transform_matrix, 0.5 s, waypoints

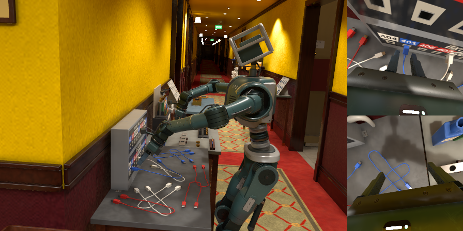R 458 -266 158, 34 0 -94, 1 -100 1, 110. L 560 298 116, 58 0 -81, 0 -100 0, 29. Base. Camera 287 1739 645, 8 -98 -20, -99 -9 4
right matrix: 0.942 0.009 0.336 0.458 0.011 -1.000 -0.003 -0.266 0.336 0.006 -0.942 0.158; gripper: 0.110
left matrix: 0.812 0.003 0.583 0.560 0.002 -1.000 0.003 0.298 0.583 -0.002 -0.812 0.116; gripper: 0.029
base: 0.000 0.000 0.000

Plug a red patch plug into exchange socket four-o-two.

right matrix: 0.942 0.009 0.336 0.458 0.011 -1.000 -0.003 -0.266 0.336 0.007 -0.942 0.158
left matrix: 0.815 -0.052 0.577 0.551 -0.044 -0.999 -0.027 0.384 0.578 -0.004 -0.816 0.111
base: 0.000 0.000 -0.001
